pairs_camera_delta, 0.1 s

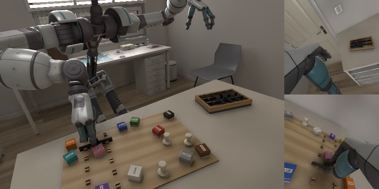R -178 162 579, 13 91 39, 16 37 -92, 0, tips 21 48 153, 25 67 155, 8 54 89. L 340 -414 981, 10 89 44, -70 -26 67, 119, tips 22 14 152, 30 -130 154, 6 -130 154. Camera 425, -10 -89 -44

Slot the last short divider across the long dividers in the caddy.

R: position x=+0 y=+0 z=+0 thumb thumb_x=+0 thumb_y=+7 thumb_z=-2 index index_x=+1 index_y=-6 index_z=-2 middle middle_x=+0 middle_y=+0 middle_z=-4 | L: position x=+0 y=+0 z=+0
